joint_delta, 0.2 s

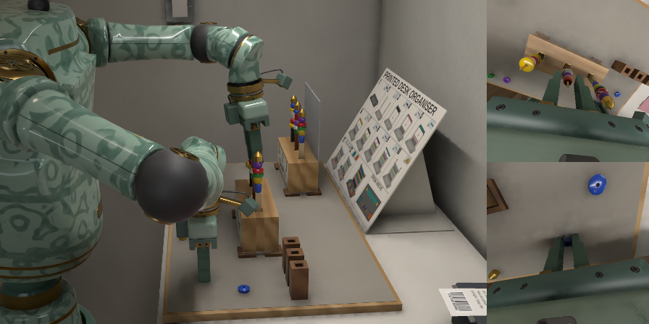R joints 84 42 -104 126 94 -93 116, 352 -152 830, 1 0 -100, 1 -100 0, 15. L joints 95 16 -84 102 121 -119 135, 461 24 987, 13 2 -99, 18 -98 0, 24. Torso joints 301. Camera 348 -1192 1412, 7 94 -34, 100 -8 -1

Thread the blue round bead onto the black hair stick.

R532488508507542484516485 L533502503499538493499500
